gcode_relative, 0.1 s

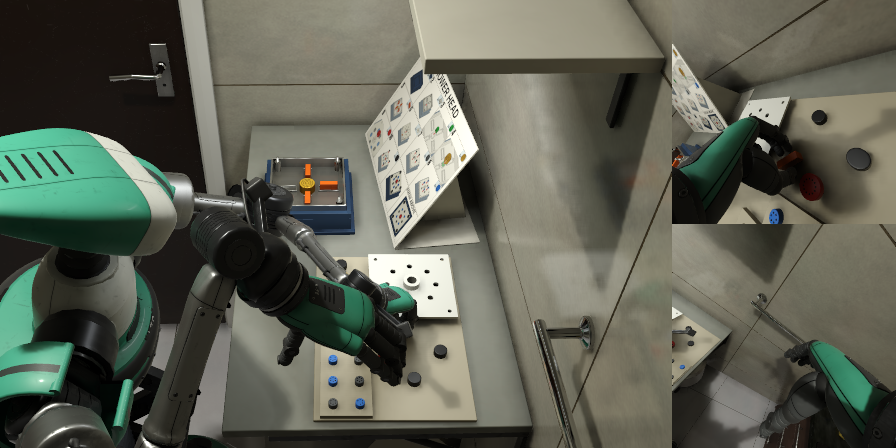R 439 -272 485, 0 0 -100, 100 0 0, 96, tips 15 -12 123, 21 106 124, 4 106 125, -13 107 122, -28 104 102. L 557 114 30, 1 2 -100, -72 -70 -2, 23, tips 15 -27 124, 24 -65 125, 6 -66 125, -10 -40 66, -21 -39 60. Base. Camera 427 -762 1154, 1 72 -69, 100 -1 1

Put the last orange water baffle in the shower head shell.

T2 G91 G1 X0.0 Y0.0 Z0.0 A0.0 B0.0 C0.0 S17.9
T2 M100 (ring) 1.1 0.1 -0.8
